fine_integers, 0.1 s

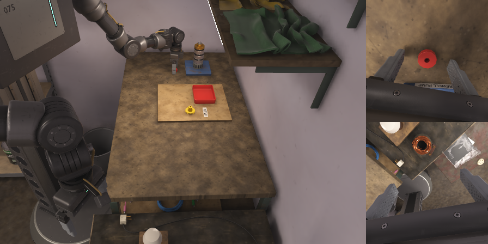R 538 -333 285, 0 0 -100, 0 -100 0, 110. L 269 727 22, 0 0 -100, -31 95 0, 76. Base. Camera 880 -578 929, -28 68 -68, 91 42 4
53839,-33299,28467,-31416,-15,4,11000,26914,72747,2181,-4989,30994,-11,7558,0,0,0

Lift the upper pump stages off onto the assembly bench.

53834,-33309,28463,-31413,-14,2,11000,27043,72913,4563,-3349,31112,337,7558,0,0,-1
